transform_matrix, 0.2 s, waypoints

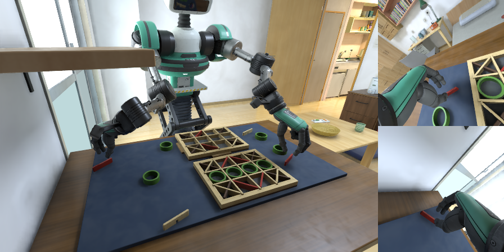R 434 -463 69, -24 -15 -96, -80 -53 28, 16, tips 15 31 125, 23 62 125, 6 62 125, -10 40 66, -21 39 60. L 682 98 61, 11 4 -99, -93 -34 -12, 20, tips 15 -30 124, 24 -64 126, 7 -64 126, -10 -40 66, -22 -39 59. Base. Camera 1019 -441 384, -83 40 -40, 44 90 -1
right matrix: 0.550 -0.800 -0.240 0.434 -0.835 -0.528 -0.152 -0.463 -0.005 0.284 -0.959 0.069; gripper: 0.016; thumb: 0.015 0.031 0.125; index: 0.023 0.062 0.125; middle: 0.006 0.062 0.125; ring: -0.010 0.040 0.066; little: -0.021 0.039 0.060
left matrix: 0.338 -0.934 0.112 0.682 -0.941 -0.336 0.037 0.098 0.003 -0.118 -0.993 0.061; gripper: 0.020; thumb: 0.015 -0.030 0.124; index: 0.024 -0.064 0.126; middle: 0.007 -0.064 0.126; ring: -0.010 -0.040 0.066; little: -0.022 -0.039 0.059
base: 0.000 0.000 0.000

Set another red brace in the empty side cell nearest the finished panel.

right matrix: 0.490 -0.833 -0.255 0.431 -0.872 -0.468 -0.146 -0.476 0.002 0.294 -0.956 0.061; index: 0.024 0.062 0.126
left matrix: 0.338 -0.934 0.113 0.682 -0.941 -0.336 0.037 0.098 0.003 -0.119 -0.993 0.062; thumb: 0.015 -0.029 0.124; middle: 0.007 -0.065 0.126; little: -0.021 -0.039 0.059
